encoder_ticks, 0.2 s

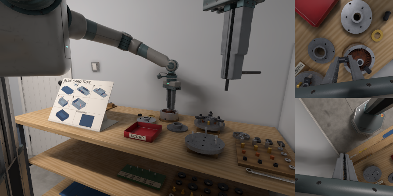R joints 115 71 -104 132 -78 92 -123, 426 -359 370, 0 0 -100, -6 100 0, 4. L joints 85 39 -112 78 91 -64 46, 681 320 105, 1 0 -100, -12 99 0, 30. Torso joints 896. Base. Camera 167 -599 390, 35 91 -21, 93 -36 1
3355,2856,862,3553,1161,3091,646,4,3018,2497,772,2939,3085,1319,2574,30,896,0,0,2048

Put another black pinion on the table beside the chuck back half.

3356,2855,863,3551,1163,3093,645,0,3004,2525,735,3045,3031,1360,2600,0,894,0,0,2048
